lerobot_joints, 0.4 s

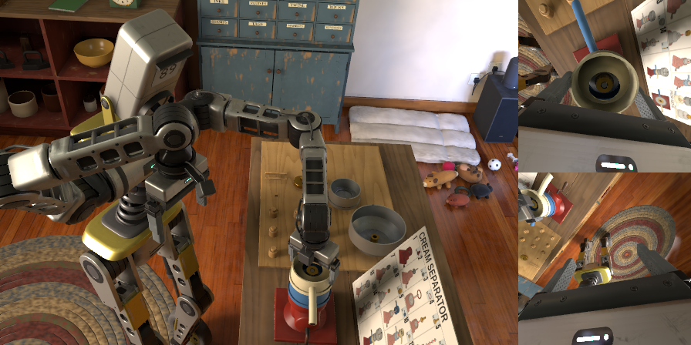R joints 157 36 -121 91 -39 105 -134, 354 -192 1330, 0 0 -100, 0 -100 0, 110. L joints 94 20 -99 78 -90 90 146, 509 103 997, 1 14 -99, 100 -3 0, 106. Torso joints 467. Base. Camera 840 -676 2036, -41 63 -66, 82 57 4
{"right_j1.pos": 157.4, "right_j2.pos": 35.9, "right_j3.pos": -121.0, "right_j4.pos": 90.5, "right_j5.pos": -39.0, "right_j6.pos": 105.0, "right_j7.pos": -133.6, "right_grip.pos": 100, "left_j1.pos": 93.6, "left_j2.pos": 19.6, "left_j3.pos": -98.9, "left_j4.pos": 77.6, "left_j5.pos": -89.7, "left_j6.pos": 90.0, "left_j7.pos": 145.8, "left_grip.pos": 96, "t1.pos": 467.4, "forward.pos": 0.0, "left.pos": 0.0, "turn_left.pos": 0.0}

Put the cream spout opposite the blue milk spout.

{"right_j1.pos": 157.4, "right_j2.pos": 35.9, "right_j3.pos": -121.0, "right_j4.pos": 90.6, "right_j5.pos": -39.0, "right_j6.pos": 105.0, "right_j7.pos": -133.5, "right_grip.pos": 100, "left_j1.pos": 92.5, "left_j2.pos": 19.5, "left_j3.pos": -99.4, "left_j4.pos": 77.5, "left_j5.pos": -90.5, "left_j6.pos": 88.9, "left_j7.pos": 145.9, "left_grip.pos": 91, "t1.pos": 467.4, "forward.pos": 0.0, "left.pos": 0.0, "turn_left.pos": 0.0}
